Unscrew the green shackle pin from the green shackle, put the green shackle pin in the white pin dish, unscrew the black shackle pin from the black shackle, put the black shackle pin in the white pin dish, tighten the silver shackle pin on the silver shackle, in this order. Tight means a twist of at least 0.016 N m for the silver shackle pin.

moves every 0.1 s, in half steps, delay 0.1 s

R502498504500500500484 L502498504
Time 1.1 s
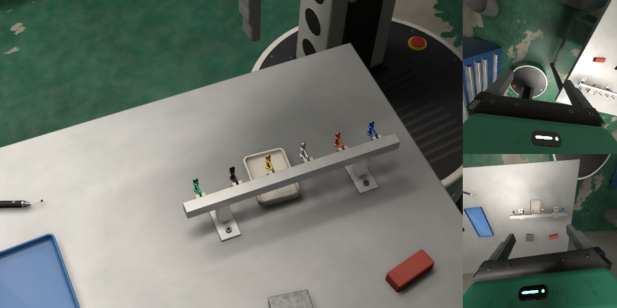C555 R513648401500600501589499546110e444603464 L623646409500600500412500453110e682606479

R494506501500508500500
R486516498500520500477
R474532492500536500500
R463546489498552501484 L499498503
R454558487498564501500
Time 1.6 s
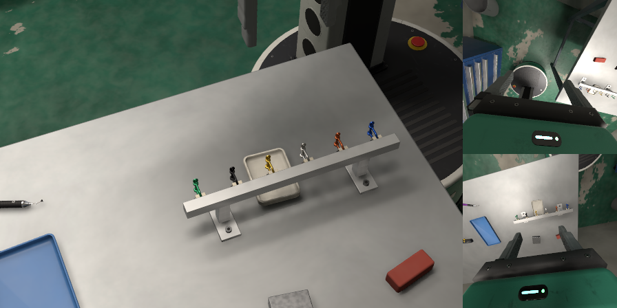C555 R509654400501600501596499527068e443604465 L623646409500600500412500453110e682606479

R446566484500572500484e492500520
R442570481500576500500
R442570481498580501484
R445570482498578501500
R447572483498578501485
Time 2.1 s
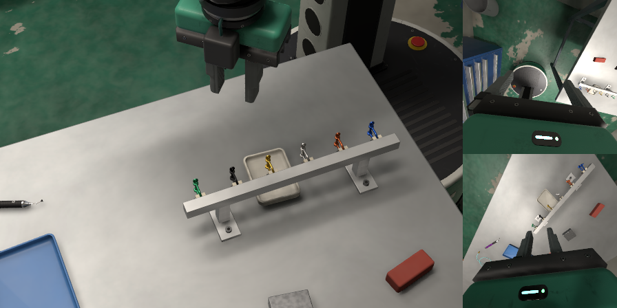C555 R493674394500600501590500457031e441605470 L623646408500600500412500453110e682606479

R453572485498574501500
R461568488500568500500
R472562492500560500500e508500480
R482552495498548501500
R490538498498532501500
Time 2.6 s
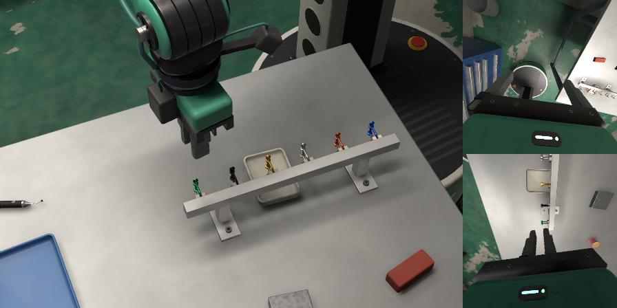C555 R482694390500600501546501411015e442604468 L623646408500600500412500453110e682606479

R496528500498518501500
R499516503
R502504504
hold
R501498502500500500500
R501498502
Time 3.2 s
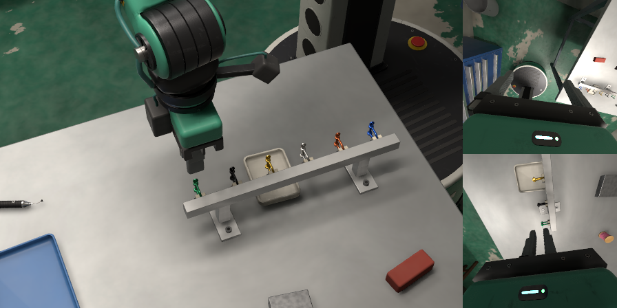C555 R481699390500600500535500406015e442605466 L623646408500600500412500453110e682606479

R502506499
R505522496
R505530496
R503528496500502500500
R502522499
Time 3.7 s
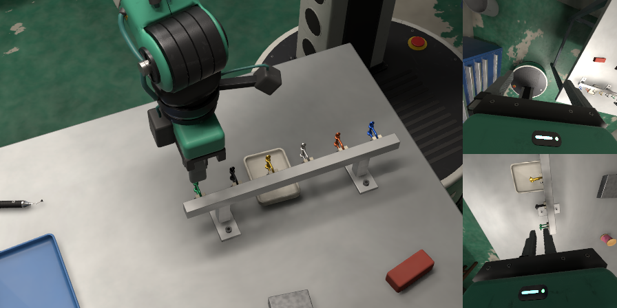C555 R482705388500600500535500406015e442608462 L623646408500600500412500453110e682607479

R501516502
R500508504
hold
R501498502
R501498502500500500484
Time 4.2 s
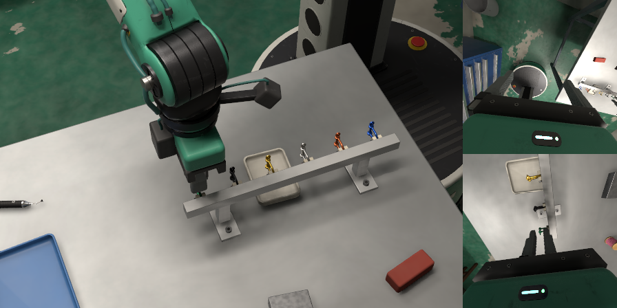C555 R482708388500600500534500406015e442610461 L623646409500600500412500453110e682606479

hold
hold
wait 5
R500496504
R501494506
hold
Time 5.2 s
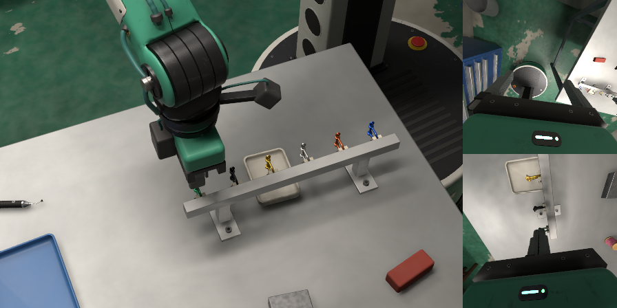C555 R482708388500600500534500406000e442610461 L623646408500600500412500453110e682607479

hold
R501494506500494500500
R501494506500458500500
R501494506500418500500
R501494506501400502500
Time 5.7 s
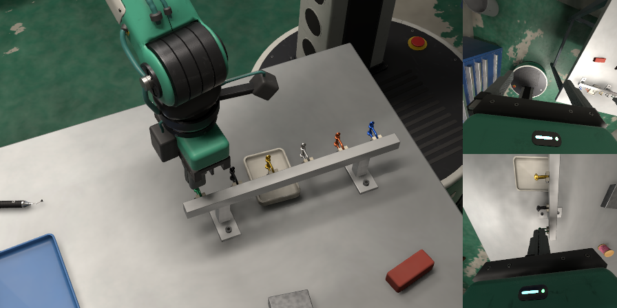C555 R482708388500600500554500416000e441610462 L623646408500600500412500453110e682606479

R501494506501398502500
R501494506501398502500
R501494506501396502500e495514498
R501494506500396500500
R501494506500396500500
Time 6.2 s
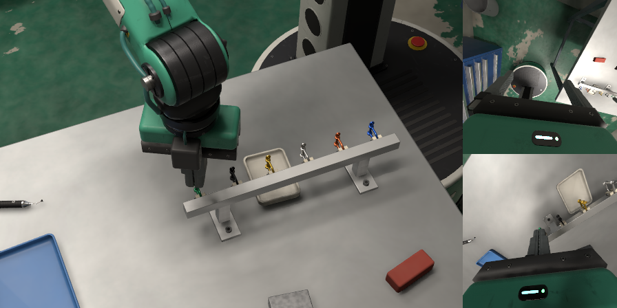C555 R482708388500600500600500498000e439615463 L623646408500600500411500453110e682606479

R501494506501398502500
R501494506501396502500
R501494506501398502500
R501494506501398502500
R501494506501398502500
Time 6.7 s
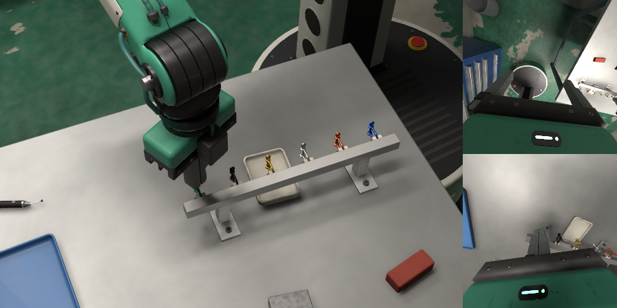C555 R482708388500600500558500582000e437618464 L623646408500600500412500453110e682606479

R499494507501398502500
R499494507501396502500
R499494507501396502500
R500494504501398502500
R500494504501396502500
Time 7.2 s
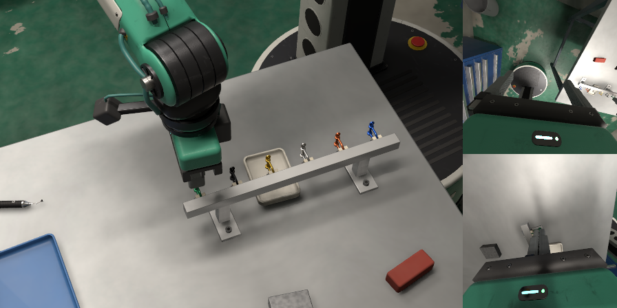C555 R482708388500600500464500593001e436621464 L623646408500600500412500453110e682606479

R498494505500398500500
R499494507500398500500
R499494507499398503500
R498494505499396503500
R498494505501398502500
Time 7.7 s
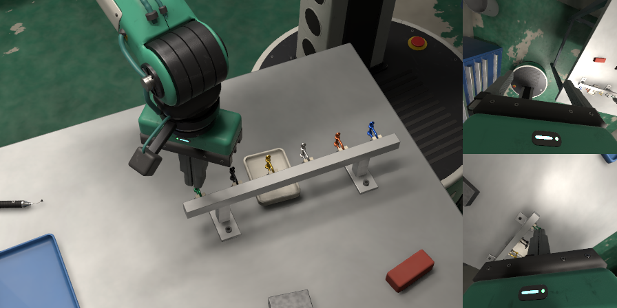C555 R482708388500600500403500523000e435623465 L623646408500600500412500453110e682606479

R498494505501404502511
R498494505500440500500
R500496504
hold
hold
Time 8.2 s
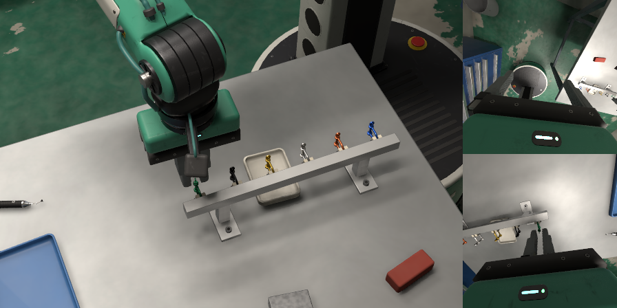C555 R482707389500600500405500468011e435624465 L623646409500600500411500453110e682606479

hold
R502498504
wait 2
R501498502500546500500
R501498502500592500500
R501496502500608500500
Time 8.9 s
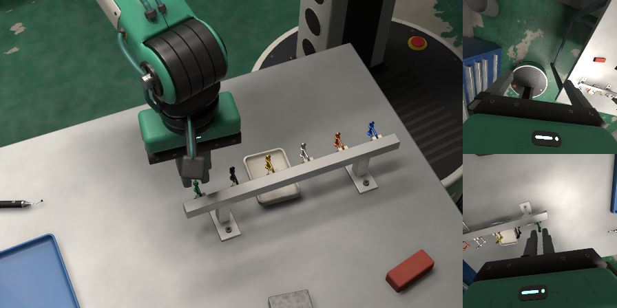C555 R482708389500600500400500492011e435624465 L623646408500600500412500453110e682606479

R501496502500610500500
R499496503500608500500
R499498503499608498500
R501498502499610498500
R502496504500610500500
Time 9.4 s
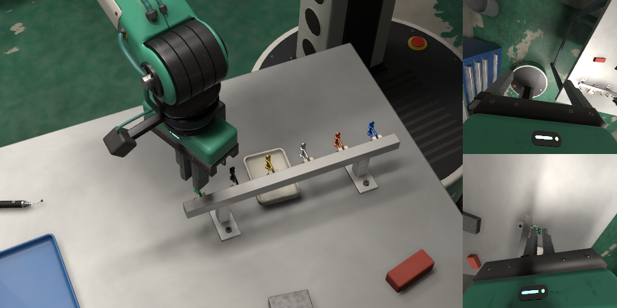C555 R482708389500600500434500575011e436622465 L623646408500600500412500453110e682606479

R502496504500608500500
R501498502500608500500e505490493
R501498502499610498500
R501498502499610498500
R501498502500608500500
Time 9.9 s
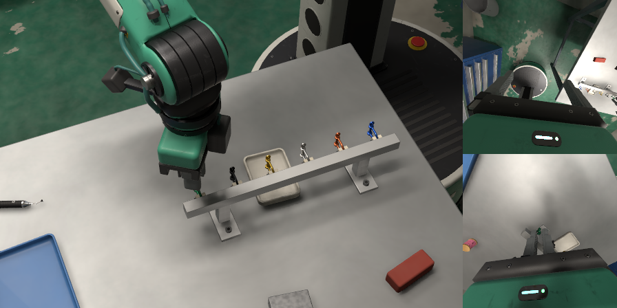C555 R482708389500600500533500594011e437619464 L623646408500600500412500453110e682606479

R501498502500610500500
R502496504499610498500
R502496504499610498500
R501498502499608498500
R501498502500608500500
